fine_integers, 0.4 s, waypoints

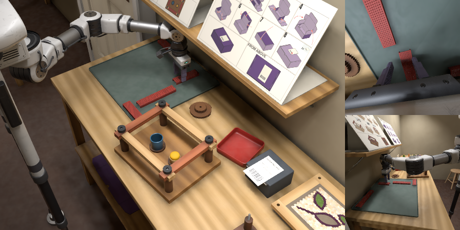R 818 -81 849, 0 1 -100, 6 100 1, 51. Base. Camera 49 -1279 2018, 37 61 -70, 83 -55 -4
81823,-8052,84914,982,31400,116,5068,0,0,0

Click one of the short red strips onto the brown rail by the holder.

85562,-7063,84953,153,31380,28,5069,-22,0,-1
